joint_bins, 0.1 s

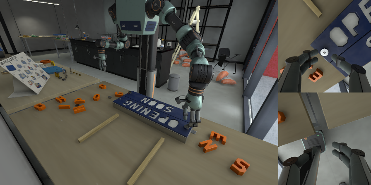R joints -33 11 133 9 -99 107, 240 -261 106, 0 0 -100, -17 -99 0, 38, tips 0 -28 145, 12 27 146, -12 27 146. L joints 8 54 56 55 -77 21, 384 665 93, 1 1 -100, -66 -75 -1, 34, tips 0 27 145, 12 -25 147, -12 -25 146. Torso joints 906. Base. Camera 884 802 479, -66 -59 -46, -68 73 3

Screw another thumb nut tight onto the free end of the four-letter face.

128 128 128 128 128 128 77 128 128 128 128 128 128 128 128 128 127 130 130 130 127 129 77 128 128 128 128 128 128 128 128 128 128 128 128 128
